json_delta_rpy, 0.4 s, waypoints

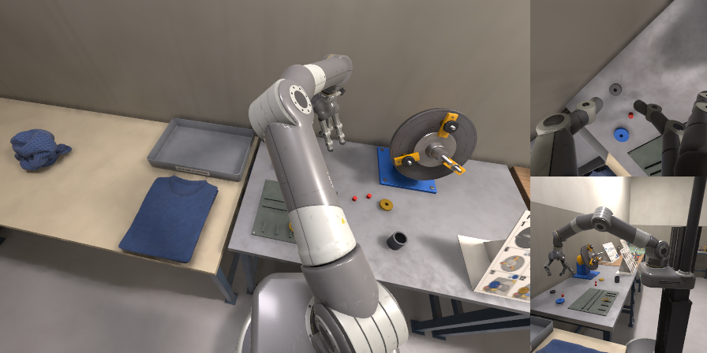R 774 -55 1011, 19 2 -98, -82 -55 -17, 52, tips 0 -39 176, 30 125 157, 0 36 178, -30 124 157. Base. Head 0 54. Camera 14 157 1694, 59 0 -81, 0 -100 0

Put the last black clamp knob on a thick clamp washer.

{"arm": {"position": {"x": 17.6, "y": 25.1, "z": -94.3}, "rotation": {"roll": -0.8, "pitch": 10.8, "yaw": -11.9}, "thumb": {"thumb_x": 0.0, "thumb_y": -0.3, "thumb_z": 0.0}, "index": {"index_x": 0.0, "index_y": -0.8, "index_z": 0.3}, "middle": {"middle_x": 0.0, "middle_y": 0.2, "middle_z": 0.0}, "ring": {"ring_x": 0.0, "ring_y": -0.3, "ring_z": 0.4}}, "base": {"forward": 0.2, "left": 0.0, "turn_left": 0.0}}
